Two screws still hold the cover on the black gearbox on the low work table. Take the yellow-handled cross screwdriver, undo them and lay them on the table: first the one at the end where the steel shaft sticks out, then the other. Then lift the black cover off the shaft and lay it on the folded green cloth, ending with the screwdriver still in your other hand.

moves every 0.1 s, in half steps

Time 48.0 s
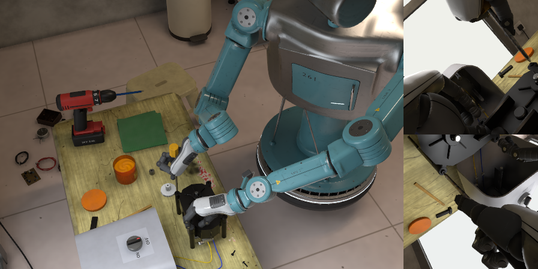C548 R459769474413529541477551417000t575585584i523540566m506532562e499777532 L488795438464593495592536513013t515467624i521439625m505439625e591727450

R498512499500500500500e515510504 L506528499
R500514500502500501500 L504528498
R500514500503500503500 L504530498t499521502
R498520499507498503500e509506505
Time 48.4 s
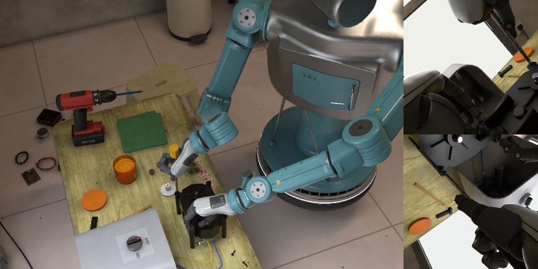C548 R459770474413528541477550417000t575585584i523540566m506532562e501778533 L488796438464593495592536513012t515466623i521439625m505439625e591727450

R498528499510498503500e516510505 L503530500
R499534502512498504500e517512511
R497540500513492506500e511514522
R498542496514480508500
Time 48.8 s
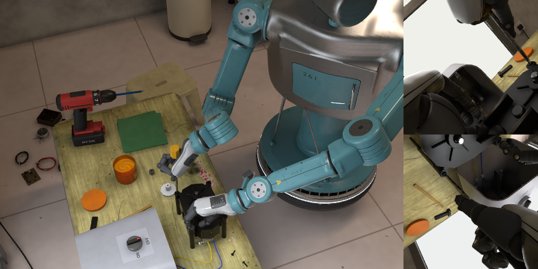C548 R459771473411528537481551416000t575585584i523540566m505532561e504779533 L488796438464593495592536513011t515465623i521439625m505439625e590728450

R496546492515470510500 L501528498
R493548492515464510500 Lt500522504
R495548491517462511500
R496550489516462513500 Lt501523504
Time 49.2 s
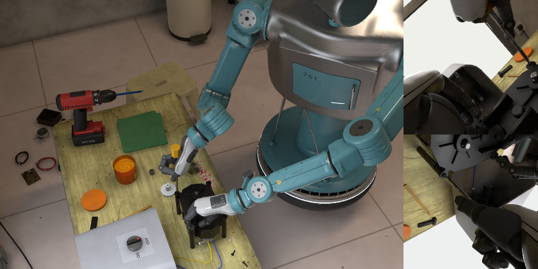C548 R458771470405529514503550414000t574585585i523540566m505531561e500780540 L488796438464593495592536513011t515465623i521439625m505439625e591728450

R495508496501502498500 L495508496501500498500
R496508502501514498500
hold
L504516501
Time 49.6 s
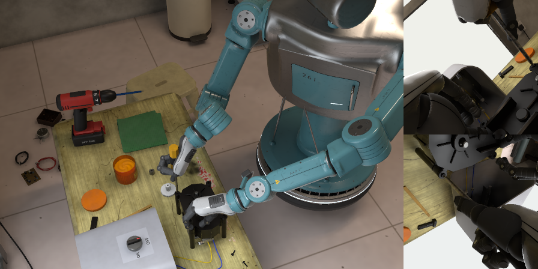C548 R458771470406531517501550413000t575584585i523540566m505532561e500780539 L487795437464593496592536513017t516471625i521439625m505439625e590726450

R501508498 Lt500517502
Lt500515502
R501514496506498505500 Lt499515502
R502516494511498509500 L503520500t499514502
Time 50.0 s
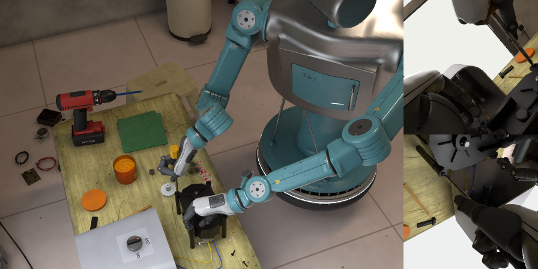C548 R458771469406528517500551414000t575584584i523540566m505532561e500780540 L488795437464593496592536513016t516470625i521439625m505439625e590726450

R503524497511496509500 L503522500t499513502
R501530498509494508500
R498536496511486506500 L501524498t499512501
R495538493511478506500
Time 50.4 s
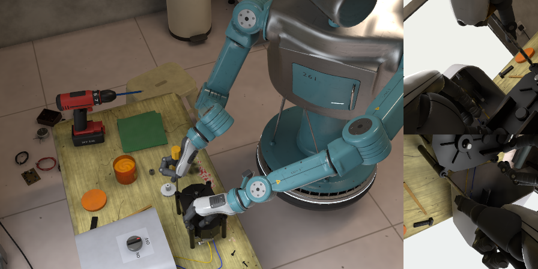C548 R458770468404527510506553415000t575585584i523540566m505532561e499780540 L488795438464593496592536513015t516469625i521439625m505439625e590727450

R496540492509470508500 Lt499512501
R500542490510464510500 L498524499
R500542490510462510500 Lt498512502
R498542490510462510500
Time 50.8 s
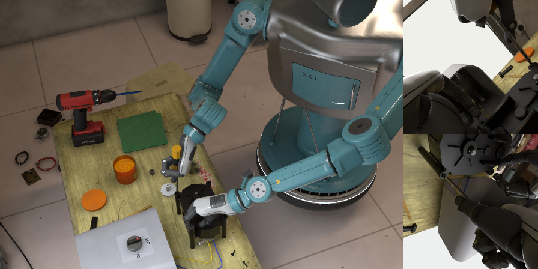C548 R459771464405527487526553419000t574584585i523540566m505531561e494779547 L488795438464593496592536513014t515468624i521439625m505439625e590727450

R498544490508462509500 Lt498511502
R499544489508462509500
R499544489507462511500
R502544491506462512500 Lt499511502
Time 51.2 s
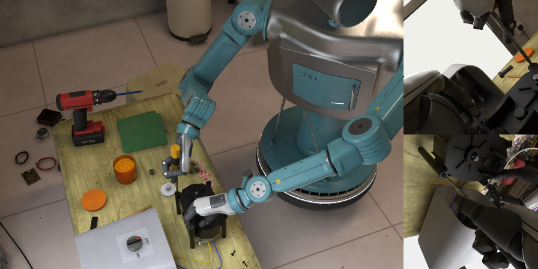C548 R459771461411528464546553429000t574584585i523540565m506531561e487775554 L488795438464593496592536513014t515468624i521439625m505439625e590727450

R496506502500512500500 L497508497
Lt499510502
R500506500
L500510500500500500500t498507501
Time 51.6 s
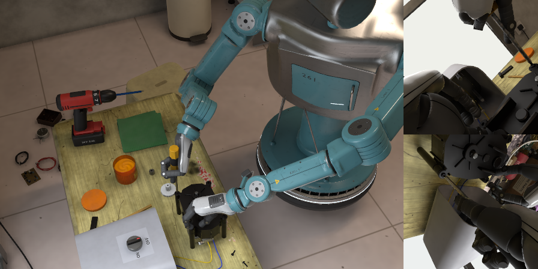C548 R458771462409529472540552425000t575584585i523540566m505532561e487776552 L487795438465593496592536513016t515470625i521439625m505439625e590726450

R501508498500498503500
R500510500500498503500 Lt499506501
R500516503501498506500 L501514498t498505500
R502522501502494507500 L501516498t498504500
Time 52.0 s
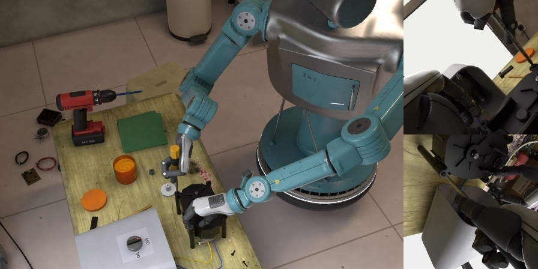C548 R459771462408527471540553425000t575584584i523540566m505532562e487776553 L488795437464593496592536514016t516470625i521439625m505439625e590726450

R501530498503488505500 L501518498t498504500
R501536498503482505500e498500532 L500520500t498504501
R502538494505474507500e490494538 L498520499t498503501
R502540491505468507500 L498522499
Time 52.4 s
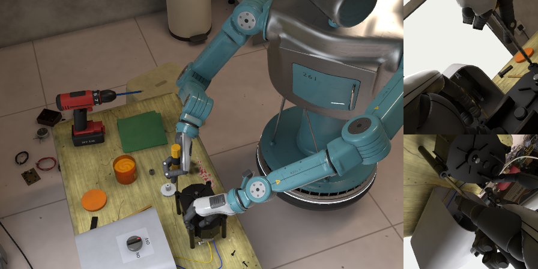C548 R460771460414527457550553432000t575584585i523540566m505532561e485774557 L488795438464593496592536514013t515467624i521439625m505439625e590726450

R500540490503464505500 L497520497
R503540493502462507500 Lt499505501
R502540491502462507500
R503540493501464508500
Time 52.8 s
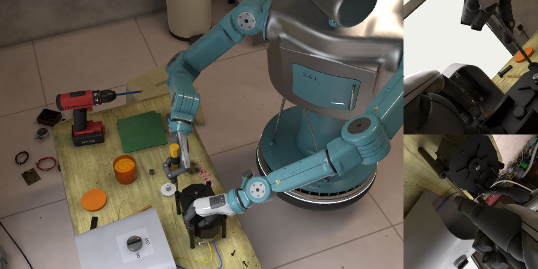C548 R462771457427529438566553447000t575584585i523540566m505531561e477767563 L488796438464593496592536514012t515466624i521439625m505439625e590726450

R505540491501464508500
R506540492501462508500
R508538493498462509500 Lt499506502
R507538495498468509500
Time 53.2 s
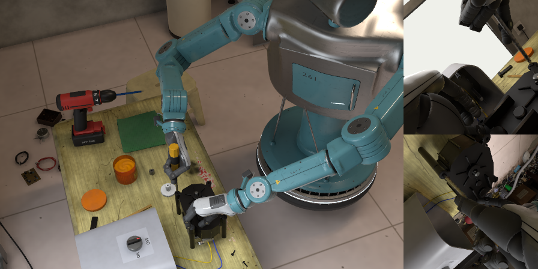C548 R464771455443528423576553464000t575584585i523540566m506531561e469758567 L488796438464593496592536514012t515466624i521439625m505439625e590726450

hold
hold
hold
R504554501497472507500e497490523 L497520497t499507501
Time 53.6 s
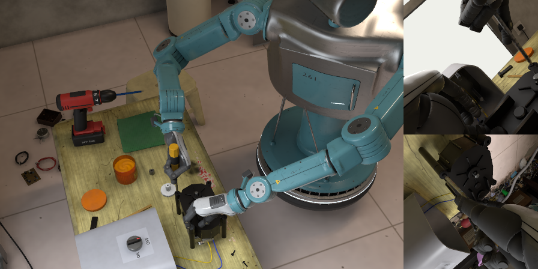C548 R465771454448528420578554468000t575584585i523539565m506531561e468756567 L488795438464593496592536514012t515466624i521439625m505439625e590726450

R509566502494450508500e487472526
R510570500495438506500i499503493e487476513
R494508495501502498500e501502498 L495508496
Ri499504493 L495508496501500498500t500508502
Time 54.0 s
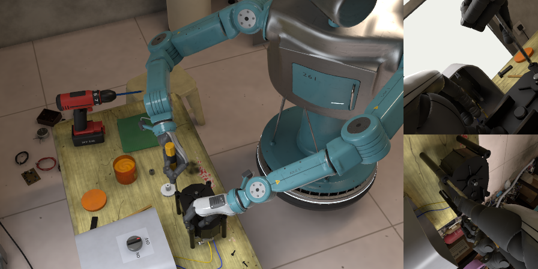C548 R466772453460533414583552481000t575584585i523538565m505533561e464750567 L488795437465593497592535514013t515467624i521439625m505439625e590726450

hold
hold
hold
R500514503496496502500 Lt499506501
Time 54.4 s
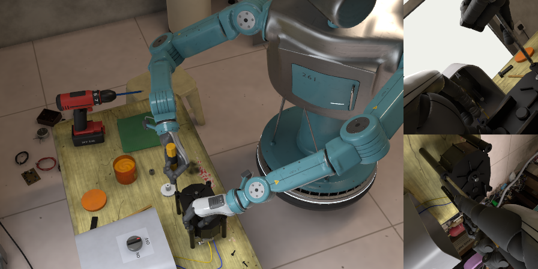C548 R466771453458529414582553478000t575585584i523538565m505534562e465752568 L487795437465594496593535514014t516468624i521439625m505439625e589725450

R500522503497494503500
R500530503497490503500
R503536500497484503500 Lt499506501
R507540498499476504500 Lt499505501
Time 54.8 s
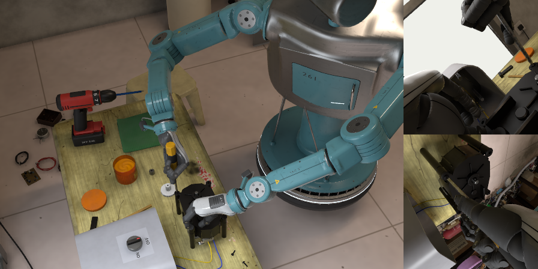C548 R467771453465528411584553484000t575585584i523538565m505533562e465751569 L488795438465593496592536514014t515468624i521439625m505439625e589726451

R510540498498470506500
R510540498496466505500
R510538498495464503500
R511538496493462502500
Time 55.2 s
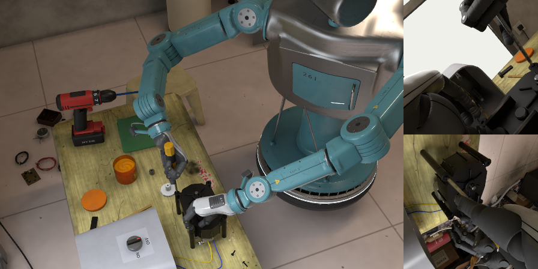C548 R469772452486529406585552503000t575585584i523538564m505533561e464750565 L488795438465593496592536514014t515468624i521439625m505439625e589726451

R514538498492462504500 Lt499504501
R517536498492460504500i500504493
R515536497492462504500
R511536499492474504500
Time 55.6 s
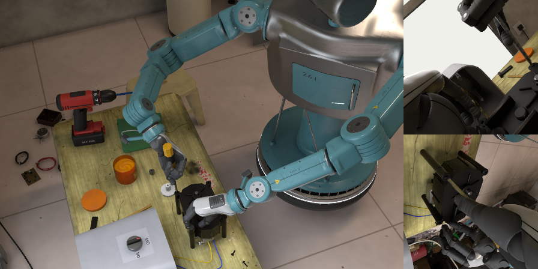C548 R473772452507529405582553522000t575585584i523538564m505533561e464751560 L488795438465593496592536514014t515468624i521439625m505439625e589726451

hold
R503536500492492501500 Lt500504501
hold
hold
